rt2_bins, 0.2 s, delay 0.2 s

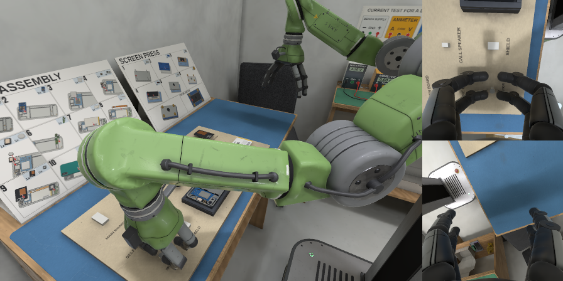R 418 -199 982, 0 2 -100, 93 -37 0, 126, tips 18 -74 147, 18 74 147, -18 74 147, -18 -74 147. L 460 440 841, 0 -18 -98, -100 0 0, 13, tips 18 15 131, 18 -14 130, -18 -15 131, -18 15 130. Base. Camera 265 616 1239, 42 -74 -53, -87 -49 0

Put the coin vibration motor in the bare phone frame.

0 128 128 128 128 128 128 0 128 128 128 128 128 128 128 128 128 128 128 128 128 128 128 128 128 128 243 128 124 128 128 131 128 128 131 128 128 125 128 128 128 128
